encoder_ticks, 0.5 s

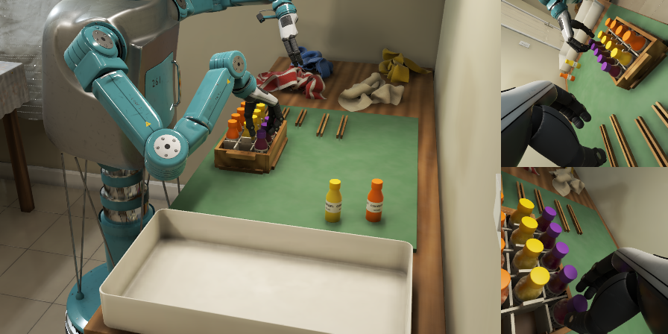R joints 56 27 -51 125 44 -91 32, 436 -41 923, -2 2 -100, 76 65 -1, 32, tips 15 22 125, 21 69 126, 4 69 125. L joints 41 83 -23 115 109 -60 -60, 460 332 1004, 37 1 -93, -20 98 -7, 42, tips 15 -18 125, 21 -76 125, 4 -75 125. Torso joints 261. Base. Camera 764 -1460 1560, -22 86 -46, 97 24 0
2690,2351,1463,3475,2548,1016,2413,32,15,22,125,21,69,126,4,69,125,2513,2996,1790,3361,3294,1368,1361,42,15,-18,125,21,-76,125,4,-75,125,261,0,0,2048

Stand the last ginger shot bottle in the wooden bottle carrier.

2733,2395,1533,3409,2649,1034,2320,43,15,18,124,21,76,125,4,75,125,2513,2995,1790,3361,3294,1368,1361,42,15,-18,125,21,-76,126,4,-75,125,261,0,0,2048
